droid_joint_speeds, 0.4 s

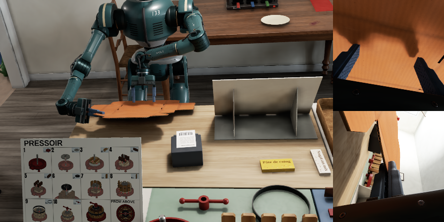R joints 51 22 -32 38 129 -71 -37, 648 -144 92, 31 95 -2, -47 17 87, 2. L joints 88 15 -109 114 50 -81 108, 420 5 28, 50 0 -87, 0 100 0, 90. Torso joints 323. Base. Camera 2120 410 1021, -84 -15 -52, -11 99 -9

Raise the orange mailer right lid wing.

[-0.11, -0.01, 0.13, 0.09, 0.03, -0.04, -0.45, 0.99, 0.02, -0.04, -0.25, -0.02, -0.66, -0.08, 0.27, 0.18, -0.003, 0.000, 0.000, 0.000]
